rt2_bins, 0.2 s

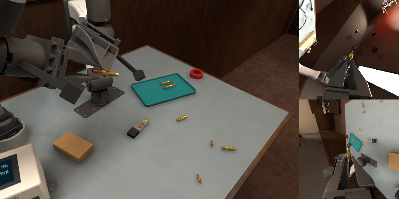R 291 112 307, 1 87 -50, 14 -49 -86, 19. L 286 142 294, 60 -79 14, 34 40 85, 9. Camera 584 -111 527, -46 64 -62, 79 62 5

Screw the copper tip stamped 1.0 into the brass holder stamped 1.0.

0 128 127 127 128 135 124 192 128 128 128 128 128 128 240
